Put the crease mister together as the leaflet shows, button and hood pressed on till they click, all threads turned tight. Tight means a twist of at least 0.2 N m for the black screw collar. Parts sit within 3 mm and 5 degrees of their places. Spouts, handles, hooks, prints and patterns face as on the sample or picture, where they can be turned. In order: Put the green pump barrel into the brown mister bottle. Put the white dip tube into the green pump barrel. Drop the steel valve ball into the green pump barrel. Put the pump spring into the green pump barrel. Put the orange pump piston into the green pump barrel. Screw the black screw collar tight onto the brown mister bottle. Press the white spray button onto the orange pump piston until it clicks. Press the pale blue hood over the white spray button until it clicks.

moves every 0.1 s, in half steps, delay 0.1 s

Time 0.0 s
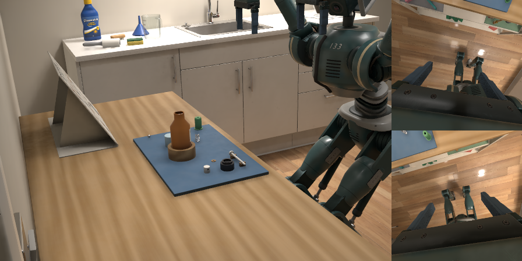C521 R542577682501600501466499594110e573540747 L584570615501600500466500594110e651543599

hold
B502502500
B507505500
B514511500
B521517500
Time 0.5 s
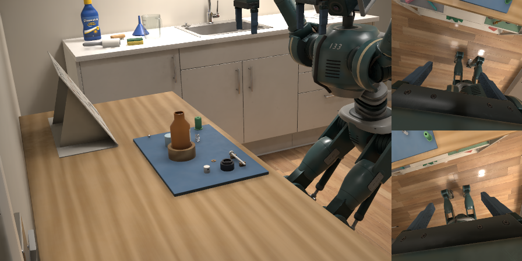C521 R541577679501600501466500594110e572540744 L583569613500600499466501594110e650543596

B528523500
B534527500
B539530500
B543533500
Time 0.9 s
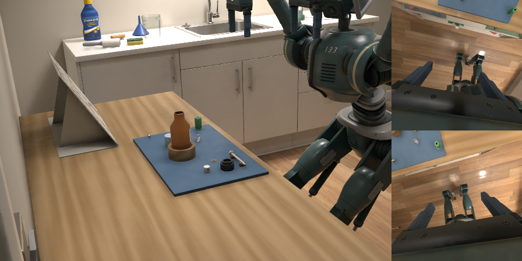C521 R531577664501600501466500594110e563540730 L574569598501600500466501594110e641543582

B545536500
B547538500
B547538500
B546537500
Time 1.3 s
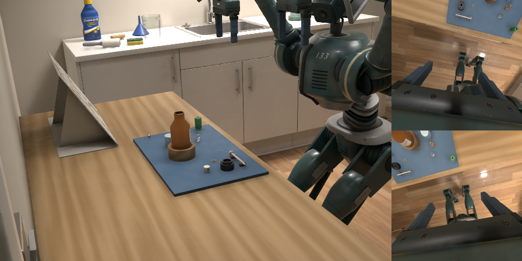C521 R518577643501600501466499594110e549540708 L561570576501600500466500594110e627543560

B545535500
B542533500
B538530500
B533526499
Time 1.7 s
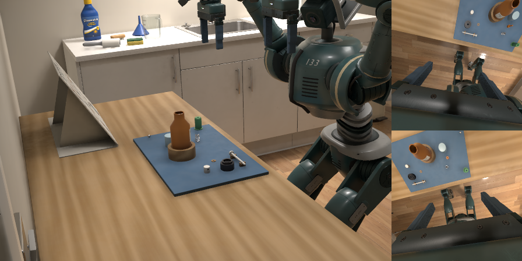C521 R506577623501600501466499594110e538540689 L548570557501600500466500594110e615543541

B528522499
B521517500
B514511501
B507505500
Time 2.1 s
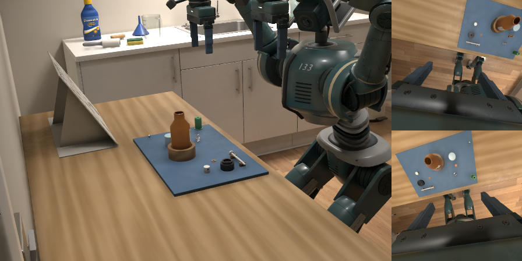C521 R500577613501600501466499594110e531540679 L542570546501600500466500594110e609543531

hold
hold
hold
hold
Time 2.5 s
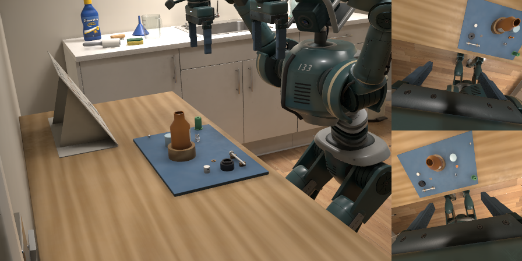C521 R500577613501600501466499594110e531540679 L542570547501600500466500594110e609543530

hold
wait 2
L501500497503500501500
L507502492506498504500
L516508483514496506500e531516481
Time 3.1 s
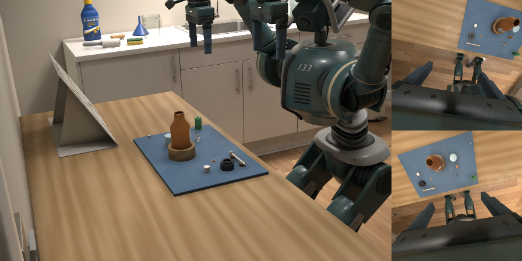C521 R500577613501600501466500594110e531540678 L542570546500600502466498594110e610543529

L524512475525494510500e550526469
L528516471535494517500e562540459
L533524471543494519500e569556451
L531528476548496521500e570570448
